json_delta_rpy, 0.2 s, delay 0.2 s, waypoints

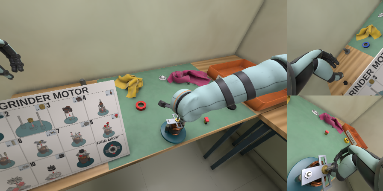R 458 -214 89, 0 1 -100, 69 -73 0, 1, tips 15 31 88, 16 51 91, 6 38 53. L 485 307 327, 0 0 -100, -99 -12 0, 23, tips 13 -22 104, 20 -57 105, 5 -57 106. Base. Camera 177 -9 506, 72 -8 -69, -10 -100 2

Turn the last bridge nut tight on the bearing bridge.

{"right": {"position": {"x": -3.2, "y": 0.4, "z": 0.7}, "rotation": {"roll": -0.5, "pitch": 0.2, "yaw": -9.7}, "grip": 0.00, "thumb": {"thumb_x": 0.1, "thumb_y": 1.9, "thumb_z": -0.8}, "index": {"index_x": 0.6, "index_y": -7.7, "index_z": -2.9}, "middle": {"middle_x": 0.0, "middle_y": 0.0, "middle_z": -0.1}}, "left": {"position": {"x": -1.5, "y": 1.6, "z": 0.1}, "rotation": {"roll": -0.1, "pitch": 0.0, "yaw": 0.0}, "index": {"index_x": 0.0, "index_y": 0.1, "index_z": 0.0}, "middle": {"middle_x": 0.0, "middle_y": -0.1, "middle_z": 0.0}}, "base": {"forward": 0.0, "left": -0.1, "turn_left": 0.0}}
